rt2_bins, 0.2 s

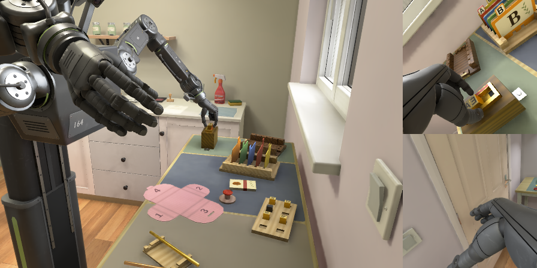R 481 -340 425, 73 37 -57, 47 -88 2, 81, tips 13 -10 103, 18 89 104, 3 90 105, -11 90 102, -24 88 86. L 278 580 96, 0 -1 -100, -100 -9 0, 15, tips 13 -20 104, 13 -59 106, 5 -36 62, -8 -34 55, -18 -32 49. Base. Camera 653 -664 513, -30 89 -34, 95 32 1

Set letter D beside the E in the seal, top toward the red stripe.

0 128 128 128 128 128 128 0 128 128 128 128 128 128 128 128 128 128 128 128 128 128 128 128 128 133 128 128 128 206 128 128 128 128 128 128 128 128 128 128 129 129 128 128 128 128 128 128
